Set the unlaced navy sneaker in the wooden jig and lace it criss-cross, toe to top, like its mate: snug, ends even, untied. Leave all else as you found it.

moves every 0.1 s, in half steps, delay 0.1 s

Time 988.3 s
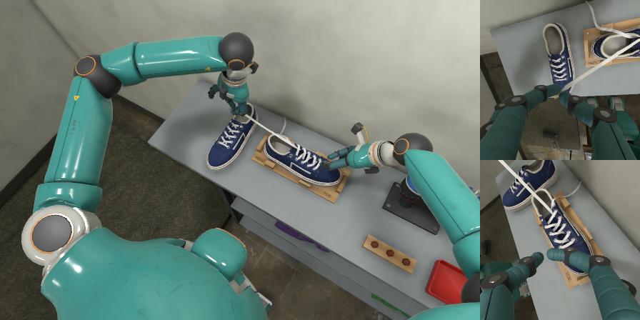C564 R550687333451581531581529552030t500468645i512492633m488537646e582619244 L479665365485598510570518431029t500507644i512493646m488428647e413611351

R478488514505494504500 L475548506490500485500
R460480523509492506500 L471560507488498481500
R447476532512490507500 L471566507487498480500
R430474540515486509500e483508532 L471562507488500481500
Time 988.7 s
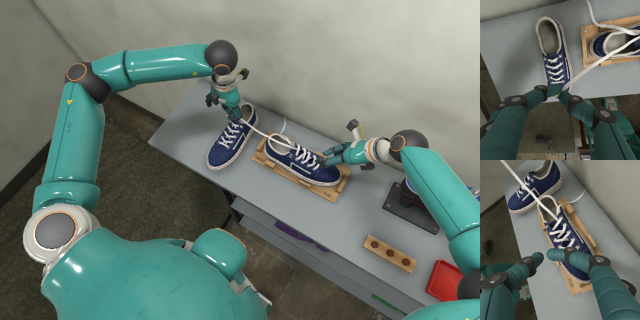C564 R545685336448579533578528555030t500468645i512492633m488537646e581620245 L474674366494600504572507431029t500507644i512493646m488428647e404616352

R423478547517484513500e478514540 L473554506489500483500
R418486550519484511500 L482540505493500485500
R415496549519484511500 L489526502496500490500
R414500548522484512500 L496510500
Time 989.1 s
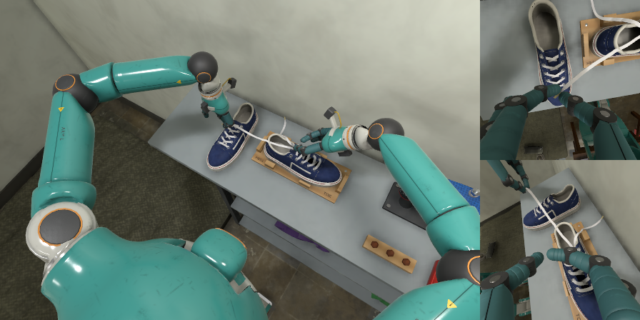C564 R527680347437569536568526569030t500468645i512492633m488537646e575626256 L469686367508600496572492431029t500507644i512493646m488428647e392623351

R416508547522486512500 L497504499
R417518541522486512500e458552539
R420530534522486512500e458556534
R428538525521488510500
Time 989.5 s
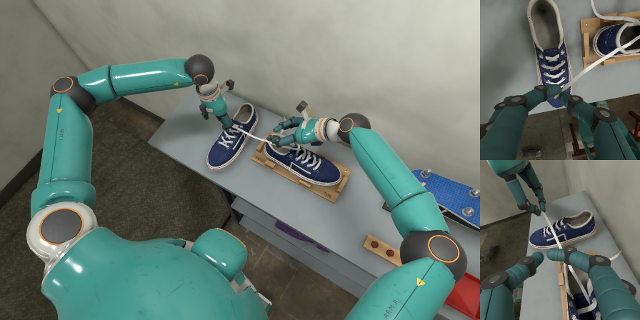C564 R508682357427558538557520580030t500468645i512492633m488537646e566637264 L468687367509600496572491431029t500507644i512493646m488428647e392623350

R439544515517490508500
R459534510513494506500
R473524506508496505500
R487512501504498502500
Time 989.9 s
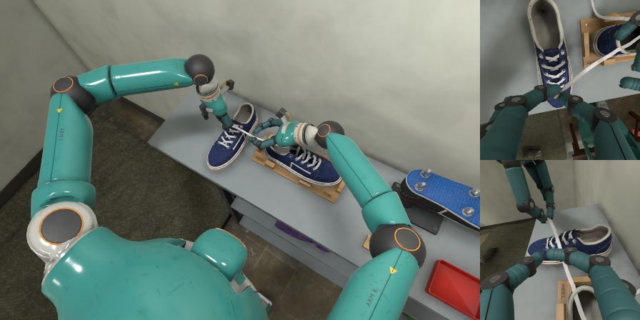C564 R497691360422549539551513585030t500468645i512492633m488537646e560647267 L468687367509600496572491431029t500507644i512493646m488428647e392623350

hold
hold
hold
hold
hold
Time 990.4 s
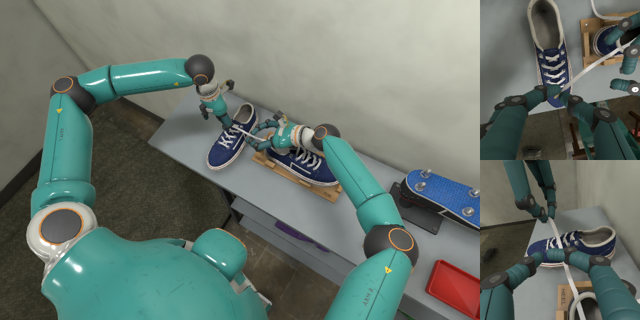C564 R495691360421548539550513586030t500468645i512492633m488537646e559648267 L468687367509600496572491431029t500507644i512493646m488428647e392623350

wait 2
R500504500500506500500
R500508500499512498500
R501512502498518497500
R499516503500524496500
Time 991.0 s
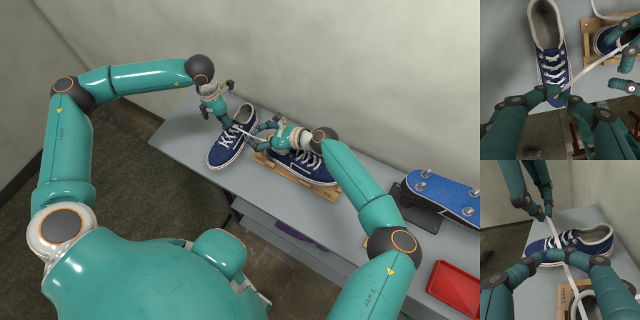C564 R496693360425550544557513581030t500468645i512492633m488537646e561647266 L469687367509600496572491431029t500507644i512493646m488428647e392624350

R499520506500528496500
R499520506498526497500
R499518510499518498500
R498518511499510498500
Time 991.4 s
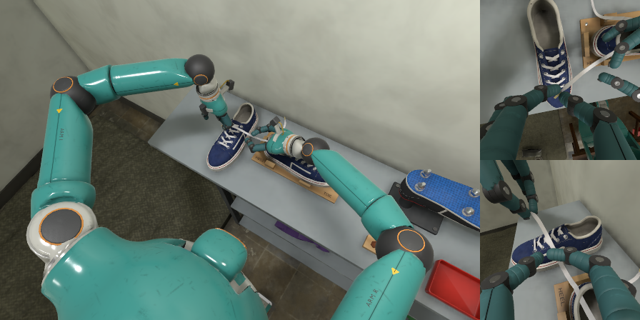C564 R496697362435551557571512570030t500468645i512492633m488537646e563644265 L468687367509600496572491431029t500507644i512493646m488428647e392623350

R497520514
R499516517502502499500
R497514514
R498508508
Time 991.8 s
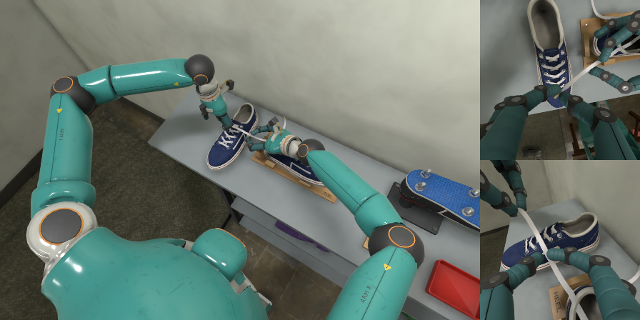C564 R495701365437552558572511569030t500468645i512492633m488537646e560646267 L468687367508600496572491431029t500507644i512493646m488428647e392624350

hold
R498502501
hold
hold
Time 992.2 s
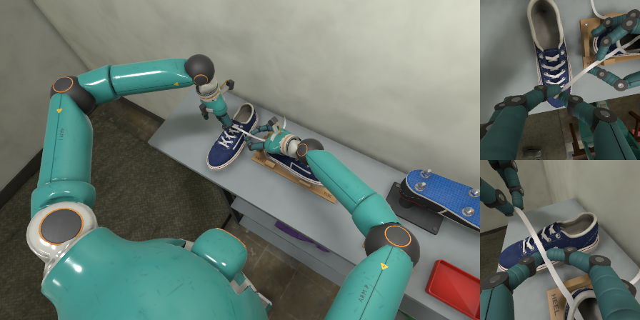C564 R495701366437552558572511568030t500468645i512492633m488537646e559647267 L468687367509600496572491431029t500507644i512493646m488428647e392623350

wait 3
Rt500504501
hold
Rt500504501
Rt500505500
Rt500506500
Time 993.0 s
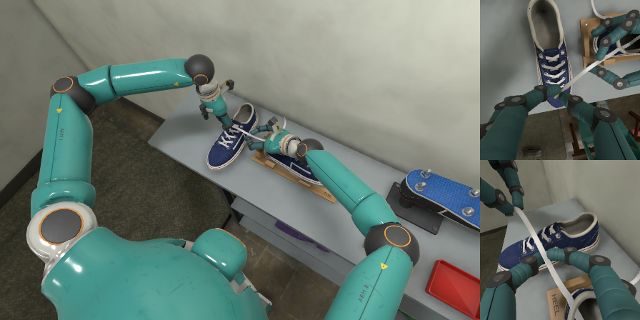C564 R495701366437552558572511568026t500472646i512492633m488537646e559647267 L468687367509600496572491431029t500507644i512493646m488428647e392623350

Rt500506500
Rt500506500
Rt500506499
Rt500506499
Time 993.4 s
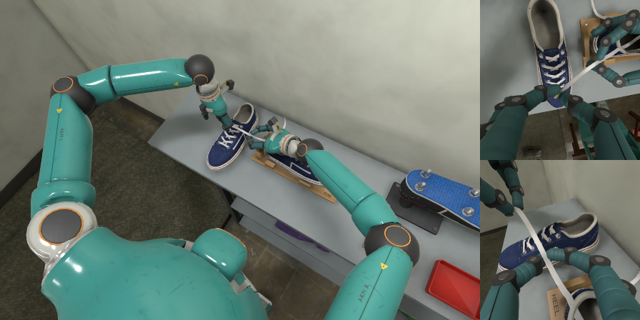C564 R495701366437552558572511568020t500478646i512492633m488537646e559647267 L468687367509600496572491431029t500507644i512493646m488428647e392623350

hold
hold
hold
Lt500506500i500496499m500497498
Lm500505501
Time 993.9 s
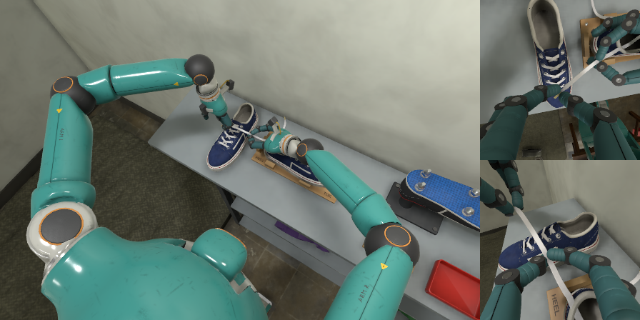C564 R495701366437552558572511568015t500483646i512492633m488537646e559647267 L468687367509600496572491431029t500507644i512493646m488428647e392623350

Lt500506501i500492503m500508503
Lt500505501i500492503m500509503
Li500492502m500507502
Li500492502
